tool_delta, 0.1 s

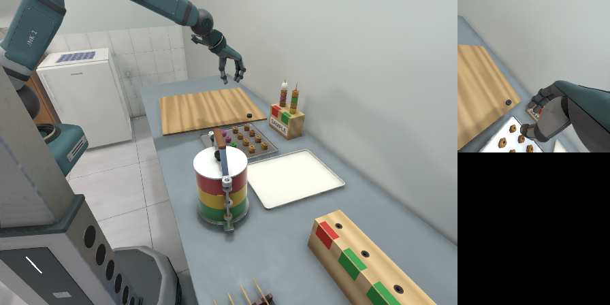R 2 308 913, 0 100 0, 86 0 51, 34, tips 15 23 124, 23 71 125, 6 72 125. Base. Camera 1382, -1 58 81, 100 2 0

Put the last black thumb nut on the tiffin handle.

R501502503500500500499t501501500m500500500 B500500500
